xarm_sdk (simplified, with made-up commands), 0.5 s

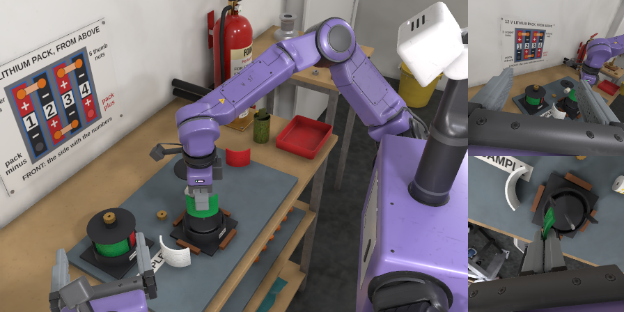R 482 -22 155, 0 0 -100, 31 -95 0, 6. L 507 305 365, 52 -85 -7, -85 -52 0, 94. Base. Camera 234 631 849, 20 -75 -63, -97 -26 0
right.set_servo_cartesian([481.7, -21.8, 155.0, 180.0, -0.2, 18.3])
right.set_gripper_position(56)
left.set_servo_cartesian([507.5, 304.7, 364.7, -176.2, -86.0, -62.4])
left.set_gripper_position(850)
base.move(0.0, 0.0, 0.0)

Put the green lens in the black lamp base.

right.set_servo_cartesian([482.2, -22.6, 129.3, 180.0, -0.2, 18.3])
right.set_gripper_position(54)
left.set_servo_cartesian([507.5, 304.3, 364.7, -176.0, -86.0, -62.6])
